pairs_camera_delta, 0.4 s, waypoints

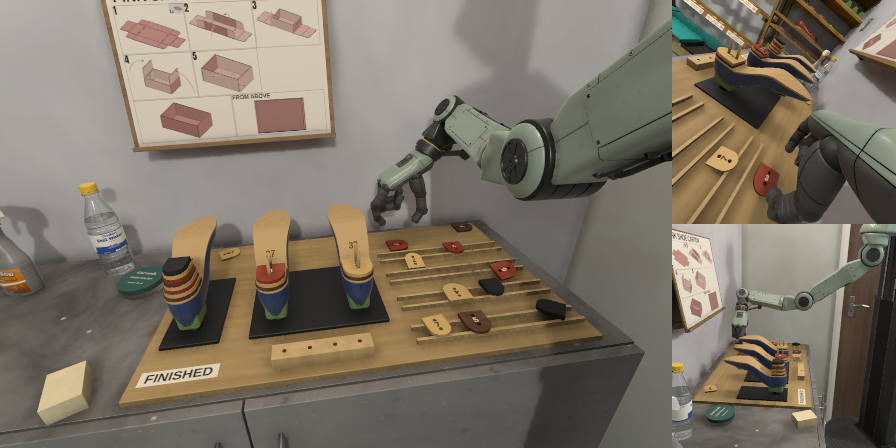R 152 -9 781, 5 91 42, -99 9 -8, 41, tips 20 15 141, 20 97 142, 8 52 89, -14 48 80. Base. Camera 423, -5 -90 -43

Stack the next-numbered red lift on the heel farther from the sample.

position x=+3 y=+43 z=+21 rotation rx=+0.4 ry=-1.0 rz=-0.7 grip=-1 thumb thumb_x=+0 thumb_y=+0 thumb_z=-1 index index_x=+0 index_y=+0 index_z=+0 middle middle_x=+0 middle_y=-1 middle_z=+0 ring ring_x=+0 ring_y=+0 ring_z=-1 | base forward=+0 left=+0 turn_left=+0.0
